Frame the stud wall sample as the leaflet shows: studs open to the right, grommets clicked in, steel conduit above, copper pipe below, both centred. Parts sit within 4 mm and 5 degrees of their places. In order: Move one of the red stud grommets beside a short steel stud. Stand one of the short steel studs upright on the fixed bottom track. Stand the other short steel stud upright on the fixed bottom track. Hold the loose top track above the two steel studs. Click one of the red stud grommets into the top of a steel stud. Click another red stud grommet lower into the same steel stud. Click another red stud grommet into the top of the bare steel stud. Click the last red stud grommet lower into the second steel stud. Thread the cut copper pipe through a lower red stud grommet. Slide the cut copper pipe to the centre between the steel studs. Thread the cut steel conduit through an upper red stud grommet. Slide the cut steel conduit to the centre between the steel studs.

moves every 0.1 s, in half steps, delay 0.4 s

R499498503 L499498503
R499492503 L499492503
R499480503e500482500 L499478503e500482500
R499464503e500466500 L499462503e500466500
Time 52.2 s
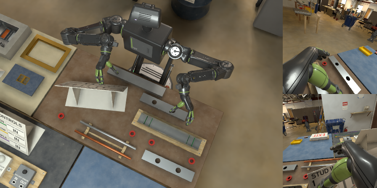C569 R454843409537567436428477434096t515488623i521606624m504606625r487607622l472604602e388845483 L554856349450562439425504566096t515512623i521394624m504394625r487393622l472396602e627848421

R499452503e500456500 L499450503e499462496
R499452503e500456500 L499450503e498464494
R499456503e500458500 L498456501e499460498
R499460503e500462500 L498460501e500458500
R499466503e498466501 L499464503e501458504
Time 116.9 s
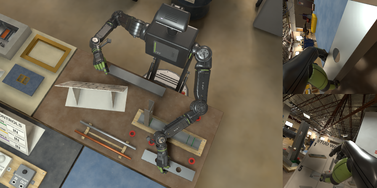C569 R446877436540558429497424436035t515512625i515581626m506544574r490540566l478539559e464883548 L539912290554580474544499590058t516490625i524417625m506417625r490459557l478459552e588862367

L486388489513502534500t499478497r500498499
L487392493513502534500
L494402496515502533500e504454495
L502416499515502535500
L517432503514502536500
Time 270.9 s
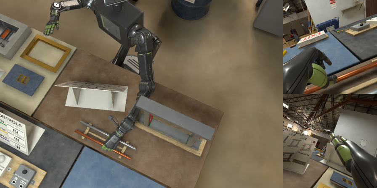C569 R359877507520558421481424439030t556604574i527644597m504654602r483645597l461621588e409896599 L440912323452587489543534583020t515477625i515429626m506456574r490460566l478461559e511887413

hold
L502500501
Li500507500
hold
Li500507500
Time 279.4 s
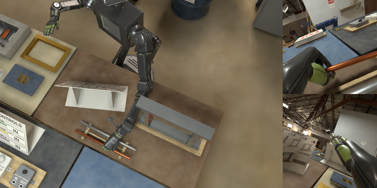C569 R359877507520558421481424438030t556604574i527644597m504654602r483645597l461621588e409896599 L439919322453588488545535582000t515464623i517450624m506455563r490457556l478458551e508888413

L504414547486496498500e525512514
L504410554484496497500i504518491
L503408556484496497500i503516492
L503408556484494497500
L506408554482494496500
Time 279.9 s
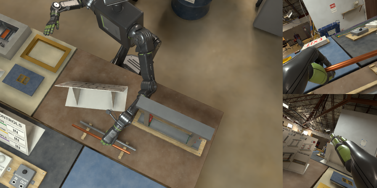C569 R359877507520558421481424438030t556604574i527644597m504654602r483645597l461621588e409896599 L439896329455587480543541580000t516462623i517451623m506455563r490457556l478458551e515889414

L511410552482496498500
L517408545483498501500i503517492
L521408540482498503500
L524406535482498505500
L530408531481498507500t502481492
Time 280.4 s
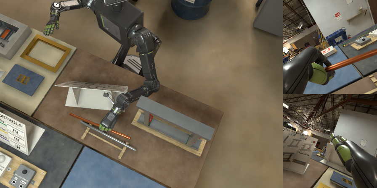C569 R359877507520558421481424439030t556604574i527644597m504654602r483645597l461621588e409896599 L441871343459583463540553574000t516461623i518451623m506455563r490457556l478458551e519889415

L535408528480498508500t503481492
L538406527480500510500
L538406525482500511500
L539406523482500511500
L539406523480498510500
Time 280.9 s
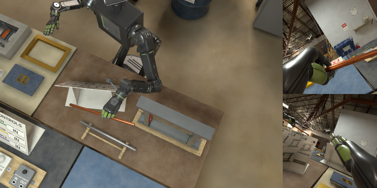C569 R359877507520558421481424439030t556604574i527644597m504654602r483645597l461621588e409896599 L449845351456573447535568564000t515461623i517451624m506455563r490457556l478458551e523884412

L536408524480498510500
L533418523482500509500t503480492
L528432517485500508500
L522452511490500505500
L512470508495500503500
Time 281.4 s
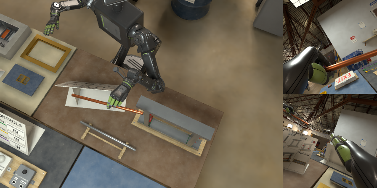C569 R359877507520558421481424439030t556604574i527644597m504654602r483645597l461621588e409896599 L459819356450557435527582550000t515462623i517452624m506455563r490457556l478458551e527877409

L505484504
L499494502499500502500
hold
hold
hold
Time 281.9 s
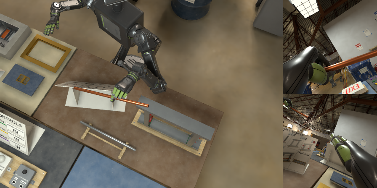C569 R359877507520558421481423439030t556604574i527644597m504654602r483645597l461621588e409896599 L464807359448549430524587544000t515462623i517452623m506455563r490457556l478458551e528872407

Li503516493
Lt504480492
L500500500
Lt504479492i503517492
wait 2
Lt504478491 B500501500
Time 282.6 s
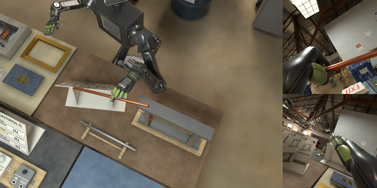C569 R359877507520558421481424439030t556604574i527644597m504654602r483645597l461621588e409896599 L464807359447549430523587543000t515462623i517451624m506455563r490457556l478458551e528872407

Li503518491 B498505500
B496510500
B493515500
Li503517492 B491520500
B489525500
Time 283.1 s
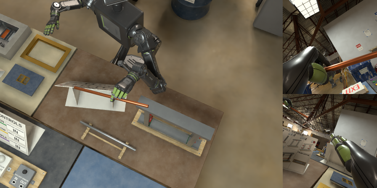C569 R359877507520558421481423439030t556604574i527644597m504654602r483645597l461621588e410896598 L464807359447549430523587543000t515462623i518451624m506455563r490457556l478458551e529873406

B488529500
B486534500
L502498501t505478491 B484538500
B482542499
B480546499
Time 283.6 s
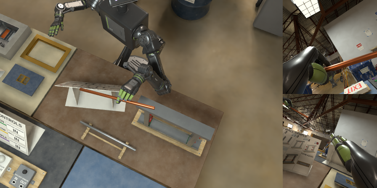C569 R369877504520558421481423439030t556604574i527644597m504654602r483645597l461621588e418896596 L473807356448549430523587543000t515462623i517451624m506455563r490457556l478458551e538873403

B479550500
B478553500
B477556500
B475559500
B474561500
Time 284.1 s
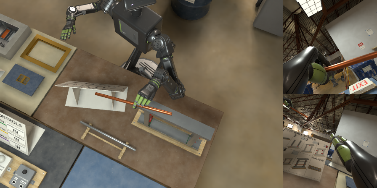C569 R391877497520558421480424439030t556604574i527644597m504654602r483645597l461621588e441896588 L495807348447549430524587543000t515462623i518451624m506455563r490457556l478458551e560872395

B474562499
B473564499
B472566500
B472567500
B472567500
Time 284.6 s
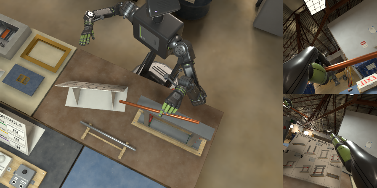C569 R424877485520558421481424439030t556604574i527644597m504654602r483645597l461621588e473896576 L527807336447549430523587543000t515462623i518451624m506455563r490457556l478458551e592872384

B471566499
B471567499
B472566500
B473565500
B473563500
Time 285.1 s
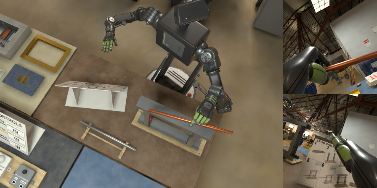C569 R465877470520558421481424439030t556604574i527644597m504654602r483645597l461621588e519896561 L569807322447549431523587543000t515462623i518451624m506455563r490457556l478458551e637872368

B474562500
B475559500
Lt506478491 B476556499
B477554499
B479551500
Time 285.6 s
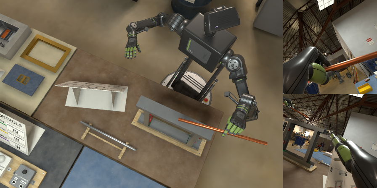C569 R502877458519558421481424439030t556604574i527644597m504654602r483645597l461621588e555896548 L606807309447549431524587543000t515462623i518451624m506455563r490457556l478458551e674872355

B480547500
B482543500
B484539500
B485535500
B487530500
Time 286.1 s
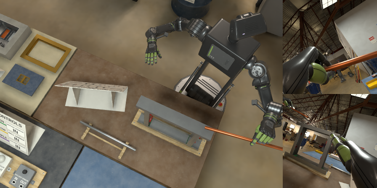C569 R530877448519558421480423439030t556604574i527644597m504654602r483645597l461621588e580896539 L634807299447549431523587543000t516462623i518451624m506455563r490457556l478458551e698873346

B489526500
B491521500
B493516499
B495511499
B498506500
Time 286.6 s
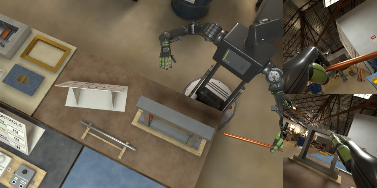C569 R552877440519558421480423439030t556604574i527644597m504654602r483645597l461621588e602896532 L655807291447549431523587543000t516462623i518451624m506455563r490457556l478458551e719872339

hold
hold
hold
hold
Lt506477490i503517492
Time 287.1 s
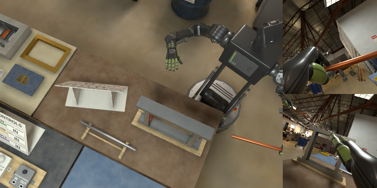C569 R560877438519558421480423439030t556604574i527644597m504654602r483645597l461621588e610896529 L663807288447549431524587543000t516462623i518451624m506455563r490457556l478458551e727872336

hold
hold
hold
E499499
E485497
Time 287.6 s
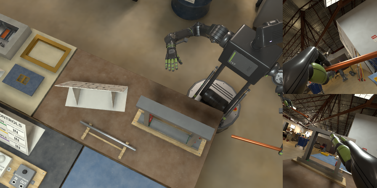C569 R560877437519558421480423439030t556604574i527644597m504654602r483645597l461621588e610896529 L663807288447549431524587543000t516462623i517451624m506455563r490457556l478458551e727873336

E458494
E424489
E394485
E374482
E368481
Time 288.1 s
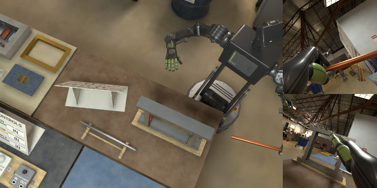C569 R560877437519558421480424439030t556604574i527644597m504654602r483645597l461621588e610896529 L663807288447549431524587543000t516462623i517451624m506455563r490457556l478458551e727873336

E377482
Lt506478490i504516492 E401485
Lt506479490i504515492 E436491
Li503515493
Li503514493
